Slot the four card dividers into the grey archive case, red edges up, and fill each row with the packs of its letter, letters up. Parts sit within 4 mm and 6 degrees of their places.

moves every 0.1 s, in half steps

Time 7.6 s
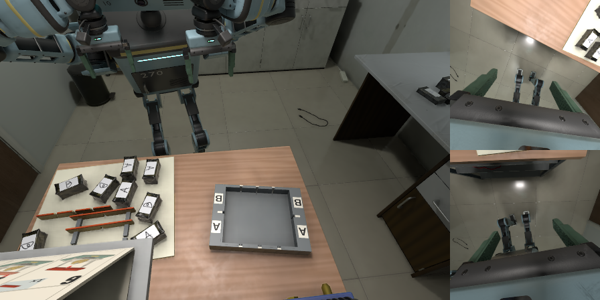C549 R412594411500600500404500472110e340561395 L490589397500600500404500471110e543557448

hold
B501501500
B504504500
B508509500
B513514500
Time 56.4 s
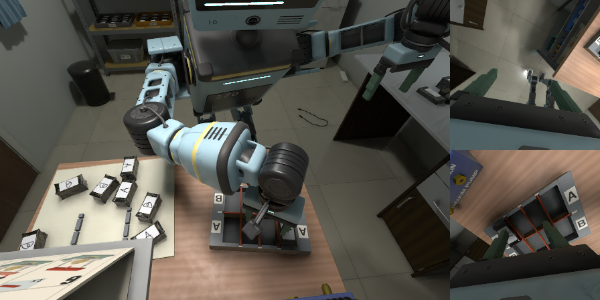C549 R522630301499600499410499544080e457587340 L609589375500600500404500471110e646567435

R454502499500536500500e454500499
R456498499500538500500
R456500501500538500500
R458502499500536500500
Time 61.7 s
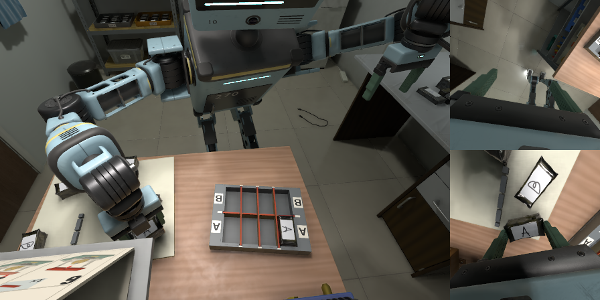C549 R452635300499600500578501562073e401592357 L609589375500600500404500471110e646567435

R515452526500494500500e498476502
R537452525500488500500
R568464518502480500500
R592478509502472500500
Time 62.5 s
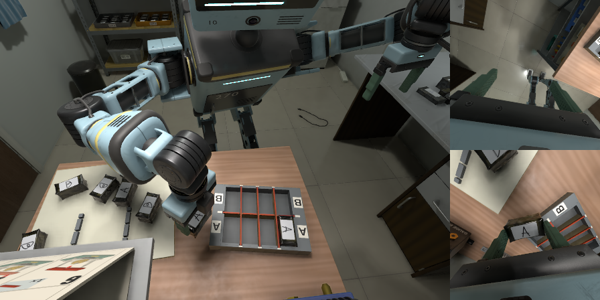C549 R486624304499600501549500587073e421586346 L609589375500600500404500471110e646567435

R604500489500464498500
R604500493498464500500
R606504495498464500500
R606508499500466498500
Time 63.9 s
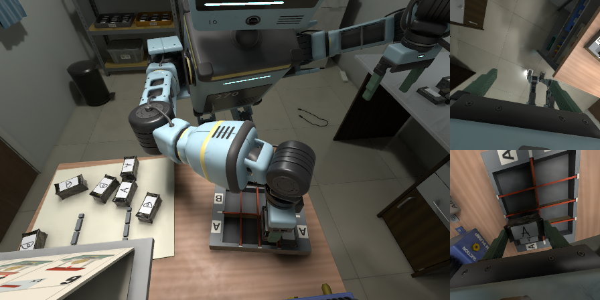C549 R527630303499600500507500600073e461586341 L609589375500600500404500471110e646567435

R500516498
R500520498
R500522500
R500522500
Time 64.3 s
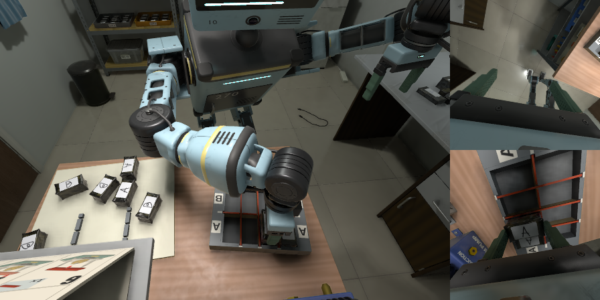C549 R527634303499600500507500600073e461588340 L609589375500600500404500471110e646567435

R500524500
R500522500
R500520500
R500514500
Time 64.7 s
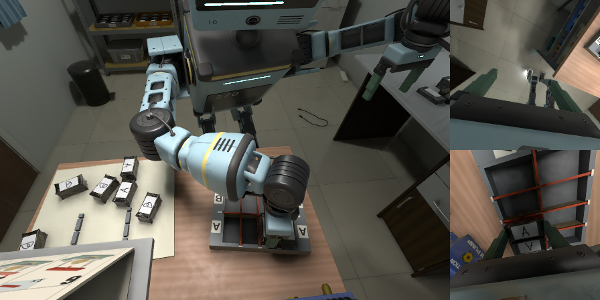C549 R527639303499600500507500600073e460591340 L609589375500600500404500471110e646567435

R500510500
R500506500
hold
hold
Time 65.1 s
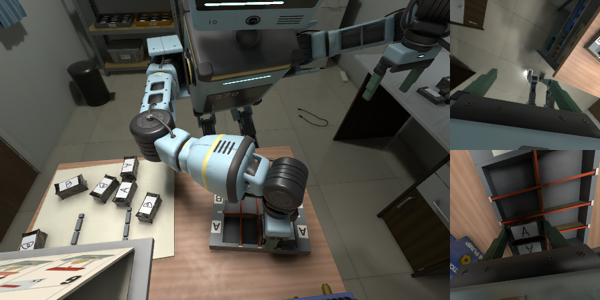C549 R527641303499600500507500600073e460592340 L609589375500600500404500471110e646567435

R500500500500500500510
hold
hold
hold
R500492500
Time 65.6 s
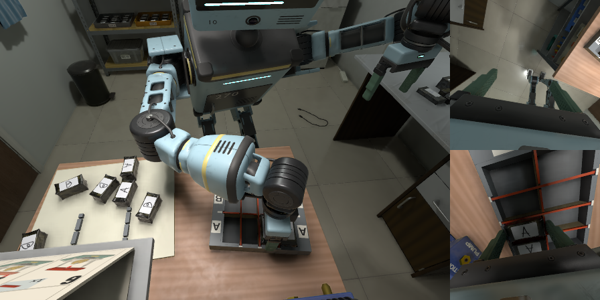C549 R527641303499600500507501600083e460592340 L609589375500600500404500471110e646567435

R500478500
R488462504
R468452509
R438458512500502500500
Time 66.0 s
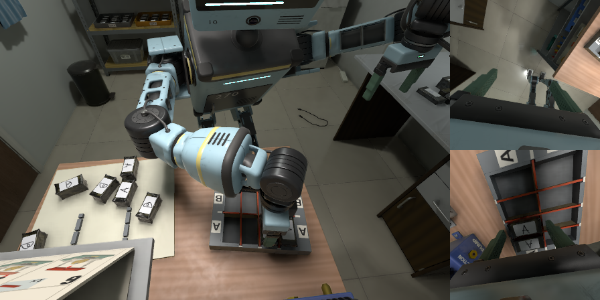C549 R524633304499600499507501600083e457588340 L609589375500600500404500471110e646567435

R409476517500504500500e404488503
R395490521500506500506e388492511
R391498523502506500500
R391500523502506500500
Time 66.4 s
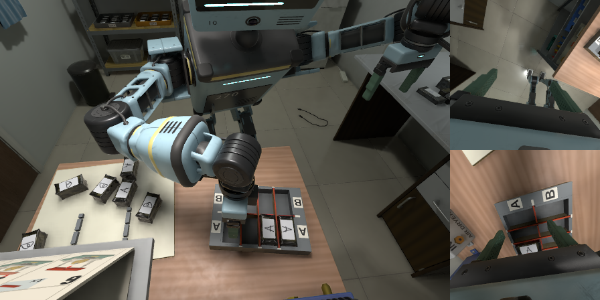C549 R502630308499600499511501599089e434587342 L609589375500600500404500471110e646567435

R391502525502506500500
R391500525500506500500
R391502523500508500500
R391502523
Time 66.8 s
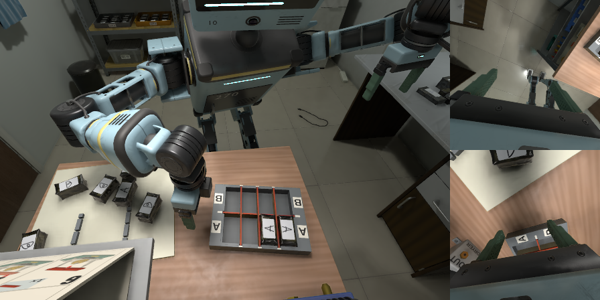C549 R481630312500600499515501599089e412589350 L609589375500600500404500471110e646567435

R391504523502506502500
R393506523502506502500e424506556
R399508521502506500500e426504562
R417510518500504500500
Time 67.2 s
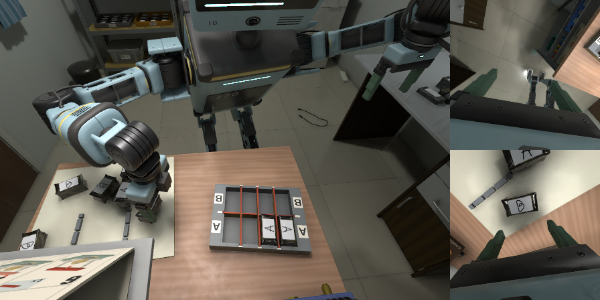C549 R455631318500600500520500598089e394591363 L609589375500600500404500471110e646567435

R446512510
R472512505
hold
hold
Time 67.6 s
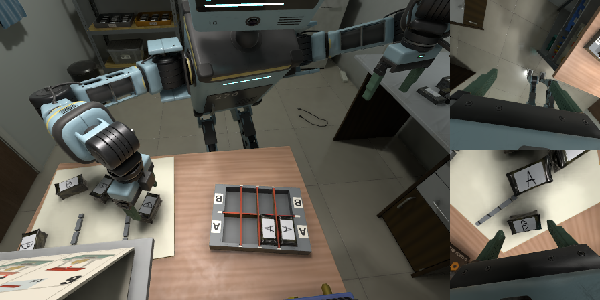C549 R447634320500600500521500598089e389593368 L609589375500600500404500471110e646567435

hold
hold
R500506500
R500516500
R500524500
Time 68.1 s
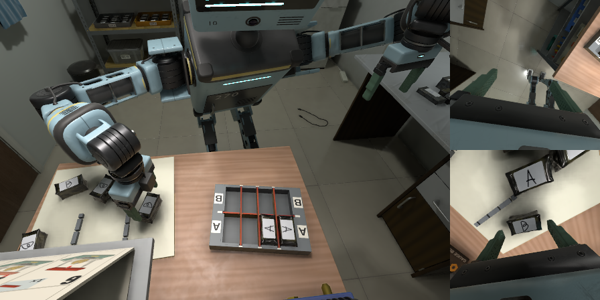C549 R447635320499600500521500598089e389593368 L609589375500600500404500471110e646567435

R500524498500502500500
R500520500
R500516500
R500510500
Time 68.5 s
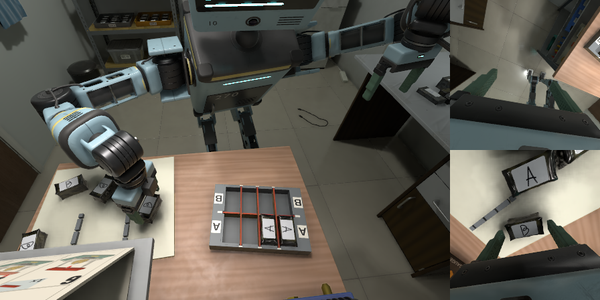C549 R447640319499600500522500598089e389594368 L609589375500600500404500471110e646567435

R500506500
hold
hold
R500500500500500500482
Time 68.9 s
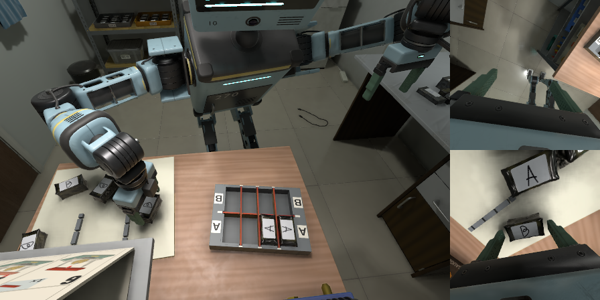C549 R447640319499600500522500598089e389595368 L609589375500600500404500471110e646567435

hold
hold
hold
R500498500
R500486500
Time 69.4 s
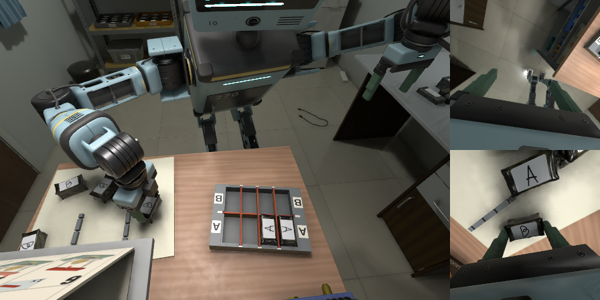C549 R447640319499600500522500598073e389595368 L609589375500600500404500471110e646567435

R500470500
R506452500
R516438500500498500500
R542440503500496500500
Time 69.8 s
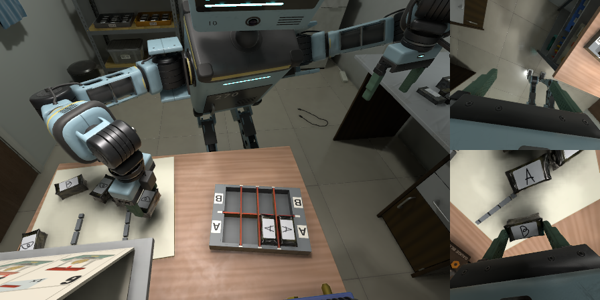C549 R449631319499600500521500598073e390592367 L609589375500600500404500471110e646567435

R570454504500496500500
R592476505500496500500e555476454
R602492505500494500500
R604498507500492500500
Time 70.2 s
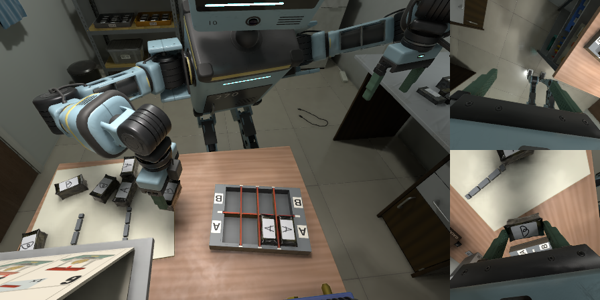C549 R467624320499600500517500598073e402587357 L609589375500600500404500471110e646567435

R606500507500492500500
R606502505500494500500
R606502505500494500500e583484462
R606504507500492500500
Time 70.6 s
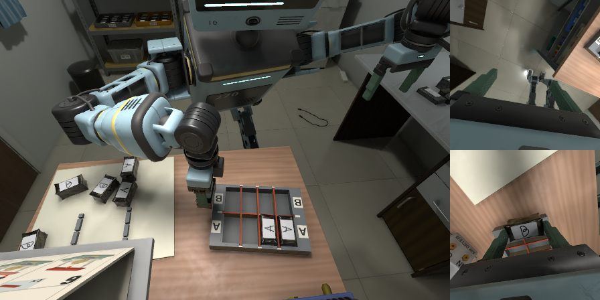C549 R491625322499600500512500599073e420585347 L609589375500600500404500471110e646567435

R604506507500492500500
R598514505
R588518505500496498500
R562522504
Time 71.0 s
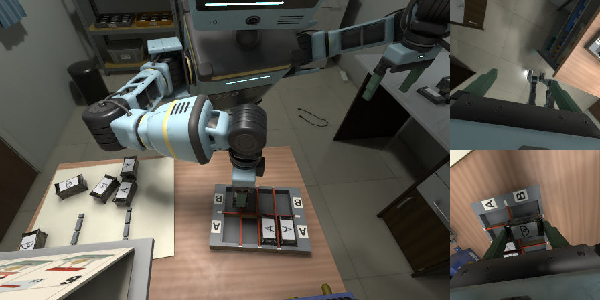C549 R512627323499600500508500600073e439585341 L609589375500600500404500471110e646567435

R532520501
R512512500
R502504500
hold
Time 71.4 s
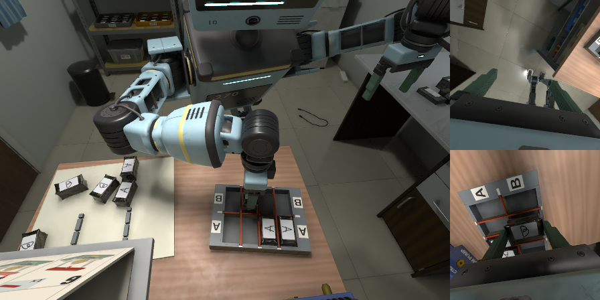C549 R517630324499600500507500600073e443586341 L609589375500600500404500471110e646567435

hold
R500506500500498500500
R502514500
R502520500
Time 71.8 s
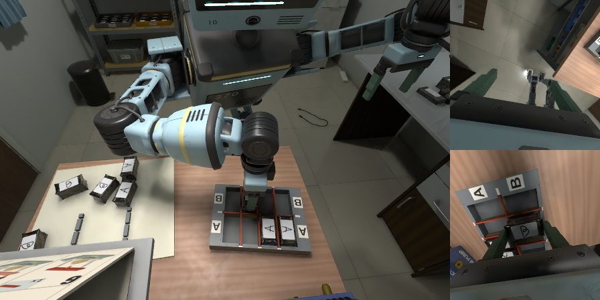C549 R517632324499600500506500600073e443587341 L609589375500600500404500471110e646567435

R500522500
R498524500
R500522500
R500520500
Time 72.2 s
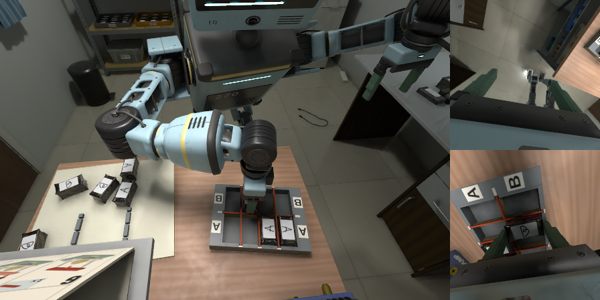C549 R517637324499600500506500600073e442589340 L609589375500600500404500471110e646567435

R500520502
R500516500
R500510500
R500504500
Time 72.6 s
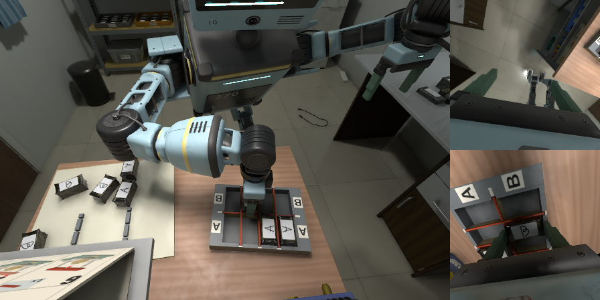C549 R517640324499600500506500600073e442591340 L609589375500600500404500471110e646567435

R500502500
hold
hold
R500500500500500500510
hold
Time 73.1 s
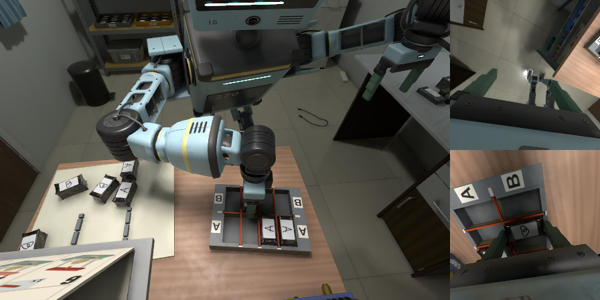C549 R517640324499600500506500600082e442591340 L609589375500600500404500471110e646567435

hold
hold
R500498500
R500486500
R498472500
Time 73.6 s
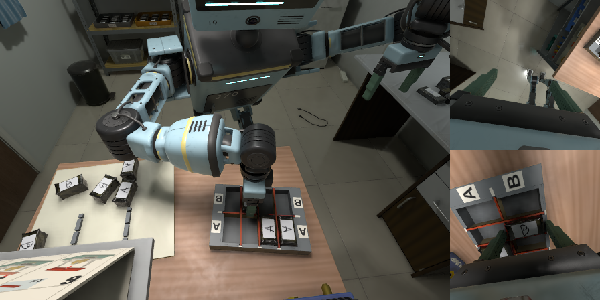C549 R517638324499600500506500600083e442591340 L609589375500600500404500471110e646567435

R484460506500504500500
R464456513500512500500e464470509
R437466520498522500500e440476514
R417480526500530500472
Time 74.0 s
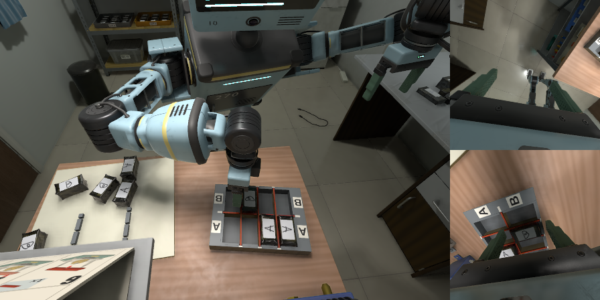C549 R507630327499600499519501598083e434586342 L609589375500600500404500471110e646567435

R413492527500534500500
R417498526500536500500
R423500526502536500500
R425500524502536502500
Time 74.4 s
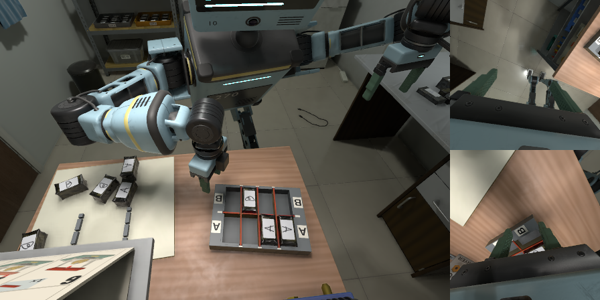C549 R489630333500600500544500590055e416587348 L609589375500600500404500471110e646567435

R427500524500534502500
R427500524500534500500
R429502522500536500500
R431502522500536500500e443502546
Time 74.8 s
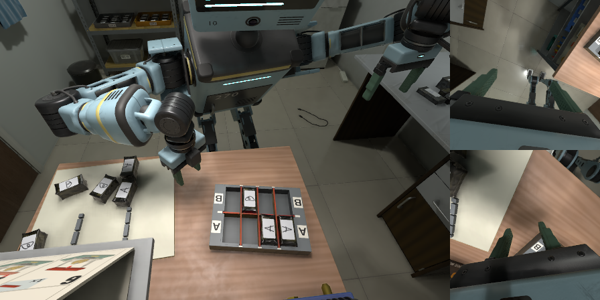C549 R473630338499600499567501574055e401589357 L609589375500600500404500471110e646567435

R431500522500534500500e440500552
R431500522502534500500
R431502522502534502500
R429500522500536502500
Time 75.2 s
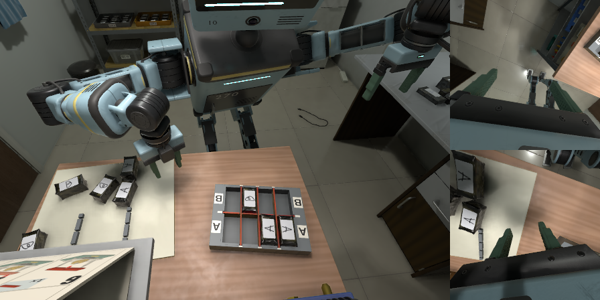C549 R457630342499600500584501554055e389590369 L609589375500600500404500471110e646567435

R425500524500536500500
R423502524500534500500
R419504526500534500500
R417504526500534500500
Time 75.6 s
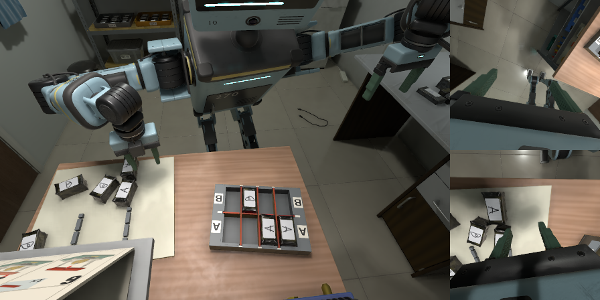C549 R442630347500600500594500533055e378594385 L609589375500600500404500471110e646567435

R417506528500532502500
R421510526500530502500
R441510518500520500500
R466510511500510500500
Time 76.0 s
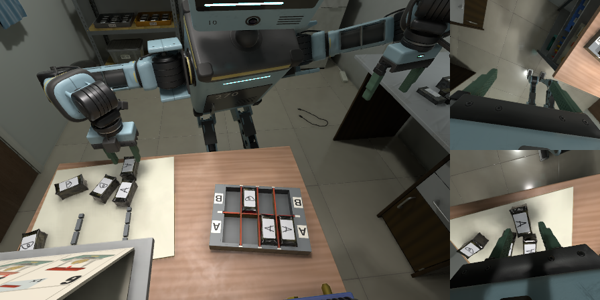C549 R426632352500600499599501512055e371598402 L609589376500600500404500471110e646567435

R484508504
hold
hold
hold
R502506500
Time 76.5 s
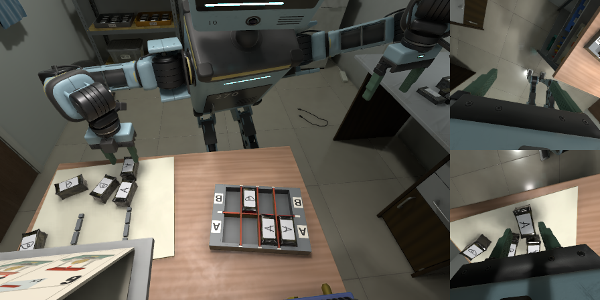C549 R424633353499600499599501511055e370598404 L609589375500600500404500471110e646567435

R502516500502500500500
R502524500
R502526500
R500520500
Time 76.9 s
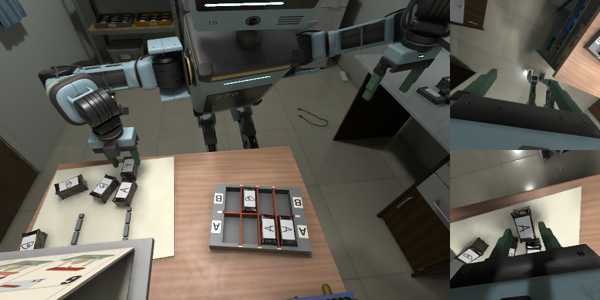C549 R424638353499600500599501511055e370598405 L609589375500600500404500471110e646567435

R500514500
R500510500
R500506500
hold
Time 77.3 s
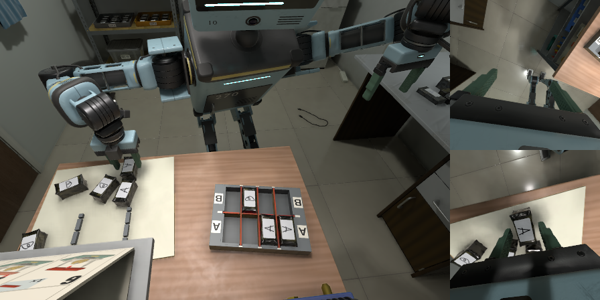C549 R424640353499600500599501511055e370598405 L609589375500600500404500471110e646567435

hold
R500500500500500498482
hold
hold
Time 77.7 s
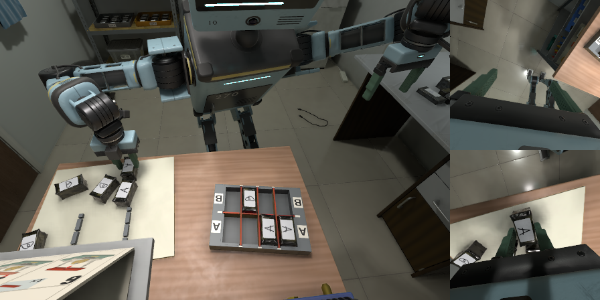C549 R424640353500600500599500511039e370599406 L609589375500600500404500471110e646567435

hold
R500498500
R500488500
R500472500
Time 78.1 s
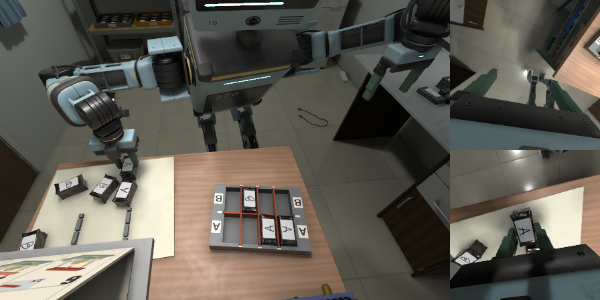C549 R424638353500600500599500511038e370598406 L609589375500600500404500471110e646567435

R504450498
R512438492
R537442479502502500500
R561456464502504502500
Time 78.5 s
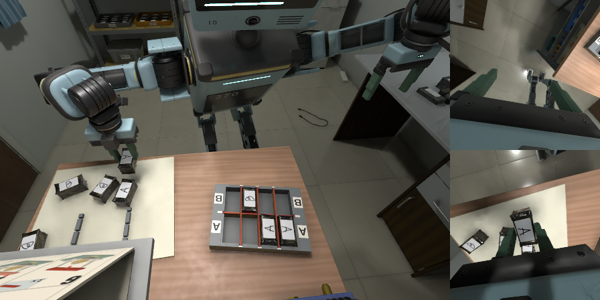C549 R428627351500600501600500510038e372596398 L609589376500600500404500471110e646567435

R579476450500504502500
R588492447500504500500e549472405 Le500500500
R590498445500506498500
R588498445498506500500
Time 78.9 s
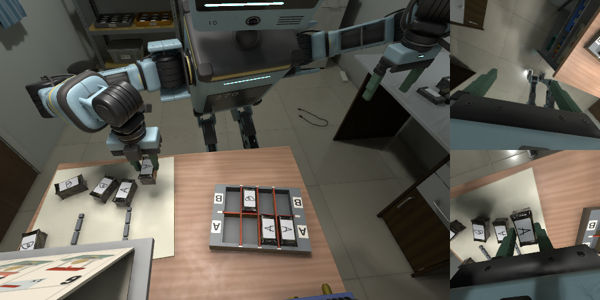C549 R449624338499600501600501506038e383591376 L609589375500600500404500471110e646567435

R590502445500506500500
R592502445500506500500
R592500445498506500500
R590500445498506500500e580482438
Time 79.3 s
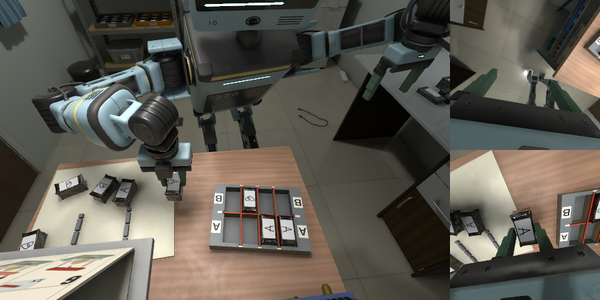C549 R469624326499600501600501501038e399587359 L609589375500600500404500471110e646567435

R590502445500506498500e580484446
R590502443500506498500e585486450
R590506443498506500500
R588508445498506500500
